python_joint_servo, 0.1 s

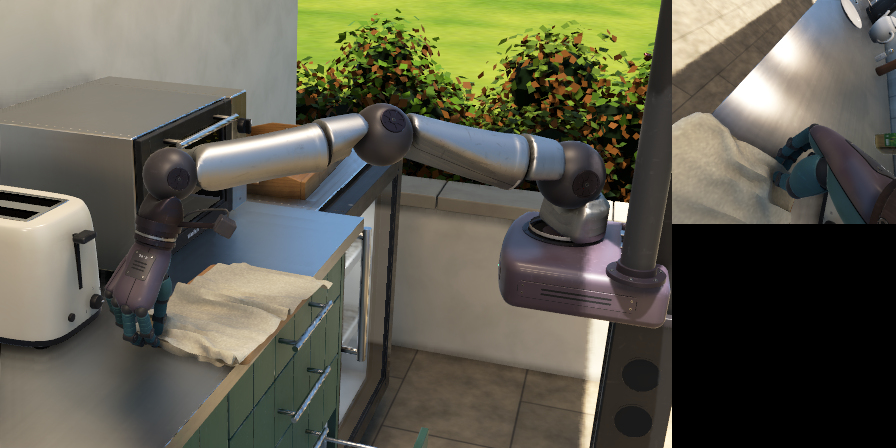R joints -31 77 44 23 -36 68 -42, 608 474 939, 9 -33 -94, 10 94 -32, 6, tips 15 36 125, 24 57 126, 6 57 126, -10 40 66, -21 39 59. Torso joints 700. Camera 30 1467 1535, 27 -90 -35, -95 -30 3
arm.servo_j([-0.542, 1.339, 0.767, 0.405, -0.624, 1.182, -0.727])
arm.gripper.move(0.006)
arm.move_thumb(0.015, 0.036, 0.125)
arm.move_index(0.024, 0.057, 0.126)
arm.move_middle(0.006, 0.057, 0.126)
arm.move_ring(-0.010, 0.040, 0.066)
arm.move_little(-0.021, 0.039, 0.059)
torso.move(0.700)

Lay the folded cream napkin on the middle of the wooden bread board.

arm.servo_j([-0.550, 1.344, 0.767, 0.388, -0.623, 1.190, -0.730])
arm.gripper.move(0.000)
arm.move_thumb(0.015, 0.042, 0.125)
arm.move_index(0.024, 0.051, 0.126)
arm.move_middle(0.006, 0.051, 0.126)
arm.move_ring(-0.010, 0.041, 0.066)
arm.move_little(-0.021, 0.039, 0.060)
